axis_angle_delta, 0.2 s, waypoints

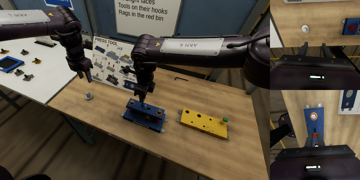R 514 49 176, 0 2 -100, 98 -22 0, 17. L 554 349 222, 0 0 -100, -34 -94 0, 49. Base. Camera 135 17 667, 65 12 -75, 18 -98 0

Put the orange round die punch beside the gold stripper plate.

right position: -0.1 0.0 -2.1; gripper: 0.0
left position: 0.0 0.0 0.0; rotation: 0.34 -0.94 0.02 0.1
base: 0.0 0.0 0.0
